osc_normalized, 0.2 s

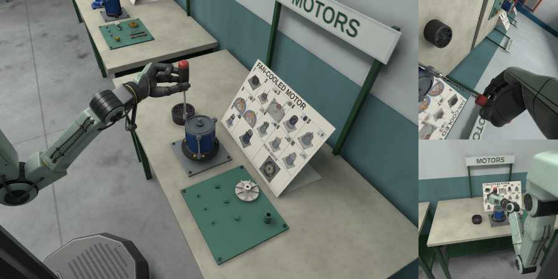R 604 -76 298, 88 -47 -11, 47 88 2, 20, tips 21 36 148, 31 73 150, 8 77 149, -14 52 68. Base. Camera 149 -704 835, 46 51 -72, 74 -67 0

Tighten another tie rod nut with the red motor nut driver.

[-0.001, 0.002, -0.002, -0.016, -0.005, -0.153, 0.91, 0.000, 0.000, 0.000, 0.000, 0.000, 0.000, 0.000, 0.000, 0.000, 0.000, 0.000, 0.000, 0.000, 0.000, 0.000]
